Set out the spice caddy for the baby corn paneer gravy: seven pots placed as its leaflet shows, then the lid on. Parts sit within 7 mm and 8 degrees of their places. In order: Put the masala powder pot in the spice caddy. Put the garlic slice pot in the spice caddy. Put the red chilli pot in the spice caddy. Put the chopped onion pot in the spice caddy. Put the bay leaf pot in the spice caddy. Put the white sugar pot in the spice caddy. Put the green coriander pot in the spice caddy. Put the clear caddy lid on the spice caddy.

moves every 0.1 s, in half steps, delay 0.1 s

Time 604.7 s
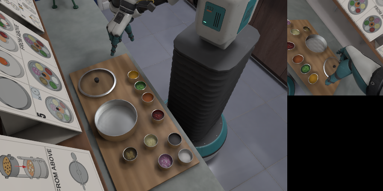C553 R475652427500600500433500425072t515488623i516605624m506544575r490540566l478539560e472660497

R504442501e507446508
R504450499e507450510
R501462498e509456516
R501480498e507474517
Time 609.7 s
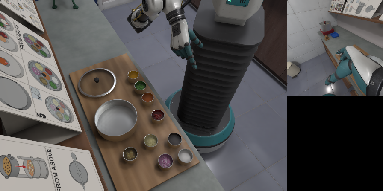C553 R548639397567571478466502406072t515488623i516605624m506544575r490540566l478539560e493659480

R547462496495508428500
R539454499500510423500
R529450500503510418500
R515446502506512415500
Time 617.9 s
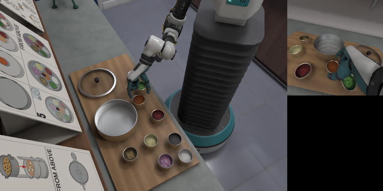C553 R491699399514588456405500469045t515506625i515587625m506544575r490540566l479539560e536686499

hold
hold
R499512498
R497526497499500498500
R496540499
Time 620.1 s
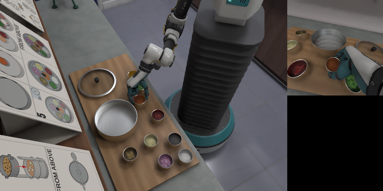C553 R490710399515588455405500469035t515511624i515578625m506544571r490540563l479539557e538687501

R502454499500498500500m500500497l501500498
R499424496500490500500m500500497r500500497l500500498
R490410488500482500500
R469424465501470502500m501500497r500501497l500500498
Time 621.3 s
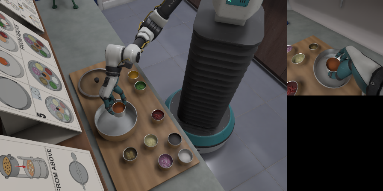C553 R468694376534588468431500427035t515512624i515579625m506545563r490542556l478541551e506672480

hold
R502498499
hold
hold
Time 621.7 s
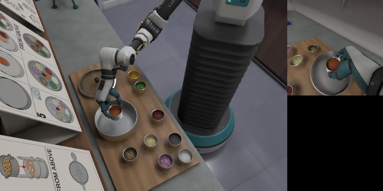C553 R466694373535588469434500425035t516512625i515579625m506545563r490543556l478542551e506670475

R500510500
R499524498
R500540500
R502546499
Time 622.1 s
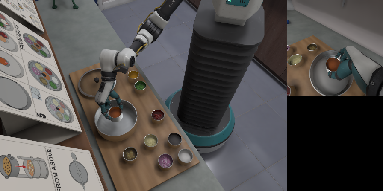C553 R466698373535588469434500425035t516512625i515579625m506545563r490543556l478542551e506670475

R502548501
R502542501
R501532504
R503520503
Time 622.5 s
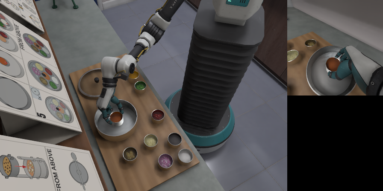C553 R465707373535588469434500425035t516512625i515579625m506545563r490543556l478542551e509672474

R502508501
hold
hold
hold
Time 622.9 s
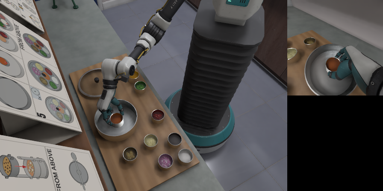C553 R465709373535588469433500425035t516512625i515579625m506545563r490543556l478542551e510673474

hold
Rt500516498
R503496503
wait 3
Rt500512499i501488499
Rt500504500i500496500
Rt500499500i500501500
Rt500497500i500503500
Rt500496500i500503500
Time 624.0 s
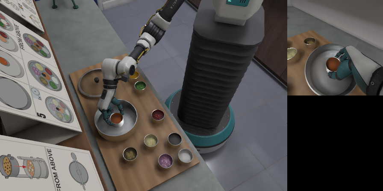C553 R465709373535588469433500425038t515510625i515581626m506545563r490543556l478542551e510673474

hold
R502492501t500499500i500502500m500499502r500499502l500499501
R502478501t500501500m500499506r500499504l500499504
R504458501501500502500m500498507l500499503
R511434495503498503500m500499507r500499506l501499505
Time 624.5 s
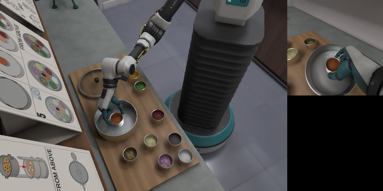C553 R465707373535588469433500425040t515508625i515584626m506544567r490541558l478541553e509673474

R525422484506496507500m500500506l501500503
R552436466513490515500r500500504l500500503
R578464447517486522500r500500502l500500502
R594484437520482525500r500500502
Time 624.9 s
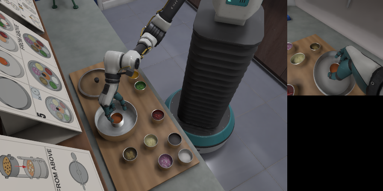C553 R471696369530592475437500423040t515509625i515584626m506543574r490541564l478540557e510672470

R595492434521482527500
R592498439521482527500r500500502l501500501
R589504442519482528500
R584508446516482526500
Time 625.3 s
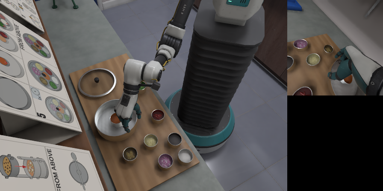C553 R488695357516598491446500416040t515509625i515584626m506543574r490541566l478540559e528674451

R577512450513484523500l500499501
R563514460510490518500
R550514471506494513500
R530506483502496508500
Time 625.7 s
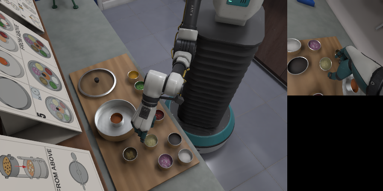C553 R501698349502600500454501411040t515509625i515584626m506543574r490541566l478539560e544671440

hold
hold
R502498501
hold
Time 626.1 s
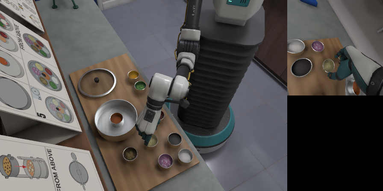C553 R503699347500600501455500411040t515509625i515584626m506543574r490541566l478539560e547670438

R502506501t500497500i500504500
R502518501
R501532502498502499500
R501538502
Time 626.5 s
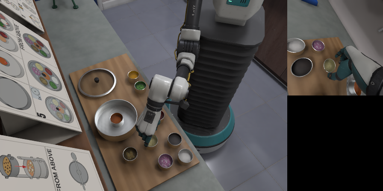C553 R504702347500600501455500411044t515507625i515587626m506543574r490541566l478539560e547670438

R501538502
R502532501
R502522501
hold
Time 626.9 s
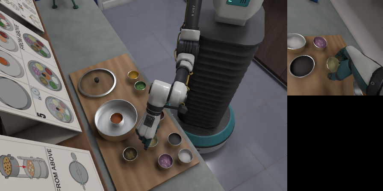C553 R503709347500600500454500411044t515506625i515587626m506543574r490541566l478539560e547672440

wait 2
Rt500505500i500495500
Rt500511500i500489500
Ri500489500
Rt500503500i501497500r500500499l501500499
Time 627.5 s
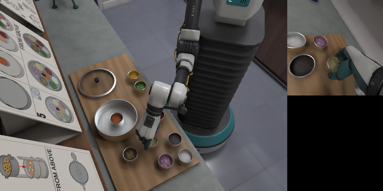C553 R503710347500600499454500411038t515510625i515583626m506543574r490541566l478539560e548672440

Rt500507499i501493499m500500498r500500497l501501498
Rt501513498i502487498m500500497l501500497
R502492501m500500497r500500497l501500497
R502476501t501516498i501485498m500500497r500500497l501500498
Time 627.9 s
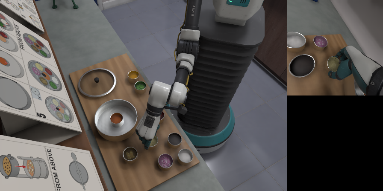C553 R503710347500600499454500411034t515513624i515580625m506543572r490541564l479539558e548672440

R502452499m500500497l501500498
R500424500m500500497r500500497l500500498
R493410506501502502500m500500497l500500498
R466420527
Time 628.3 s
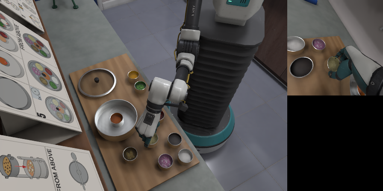C553 R503703347500600499454499411034t515513624i515580625m506543569r490540561l479539555e547671439

R435446547502504499500m500500497r500501497l500501498
R411476564502506499500
R404492568500506500500
R404500568500506500500m500501498r500501498l500501499
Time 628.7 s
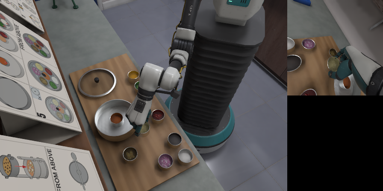C553 R493692354500600500452500412034t515513624i515580625m506544565r490541558l479540553e539671441

R403500567500506500500
R405498566500506500500
R407500565501506502500
R416498561m500501499r500501499l500501499
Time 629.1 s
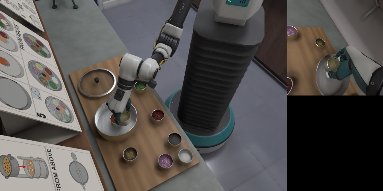C553 R473693367500600500448500414034t515513624i515580625m506544563r490542557l478541552e523672453

R424498554500504500500
R438496546
R450498536
R471496521
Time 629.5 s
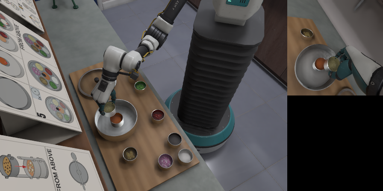C553 R458693378500600500446500416035t515513624i515580625m506545563r490543556l478542551e511670463

R490496509
R501496502501502502500
R504496501
hold
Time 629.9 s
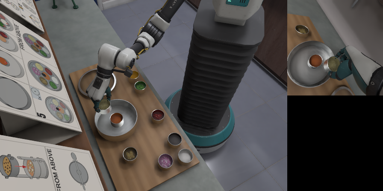C553 R454693380500600500446500416035t515513624i515580625m506545563r490543556l478542551e508669465

hold
R501508504
R500520506499498498500
R500530506
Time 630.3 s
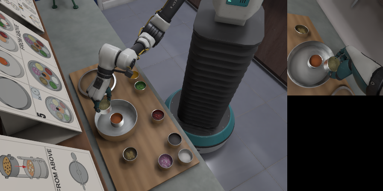C553 R454694380499600500445500416035t515513624i515580625m506545563r490543556l478542551e508669466

R499530504
R501536502
R501542502
R502542501
